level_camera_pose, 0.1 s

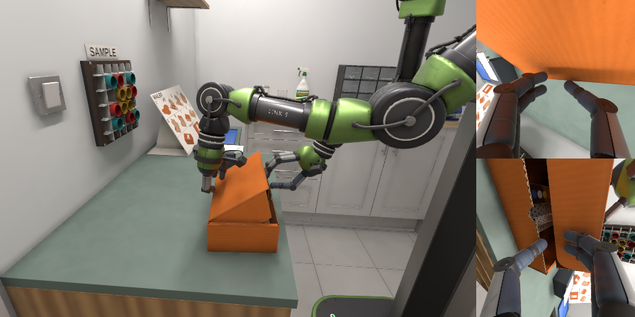R 104 311 624, -87 50 -1, -50 -87 0, 25, tips 0 -22 145, 12 20 146, -12 20 146. L -53 314 604, 4 85 53, -30 51 -81, 26, tips 0 22 145, 12 -21 147, -12 -21 147. Base. Camera 1240, 1 38 93, 100 -3 0
R526578406413550499450413500025t500500500i500500500m500500500 L487578401504585553470551419026t500500500i500500500m500500500 B500500500

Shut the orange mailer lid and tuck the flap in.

R525578406414552499448414500026i500501501m500501500 L488581401505586550472550418042t500515503i500501501
